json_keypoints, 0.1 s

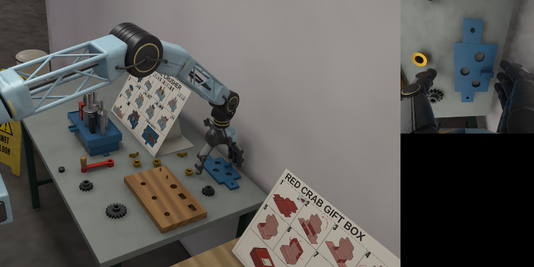R 941 143 42, 5 -1 -100, 100 -5 5, 140, tips 0 -82 176, 30 81 178, 0 81 178, -30 81 178. Base. Camera 86 -879 973, 51 69 -52, 83 -54 10
{"arm": {"points": [934.8, 144.5, 162.0, 861.0, 147.1, 38.2, 1020.4, 139.9, 46.1], "thumb": [0.0, -82.5, 176.0], "index": [30.3, 81.0, 178.3], "middle": [0.0, 80.5, 178.3], "ring": [-30.3, 81.0, 178.3]}, "base": [0.0, 0.0, 0.000]}

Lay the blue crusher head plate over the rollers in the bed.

{"arm": {"points": [934.8, 143.6, 155.7, 861.2, 146.3, 31.9, 1020.4, 139.0, 39.9], "thumb": [0.0, -82.6, 176.0], "index": [30.3, 80.9, 178.3], "middle": [0.0, 80.4, 178.4], "ring": [-30.3, 80.9, 178.4]}, "base": [0.1, 0.0, 0.000]}
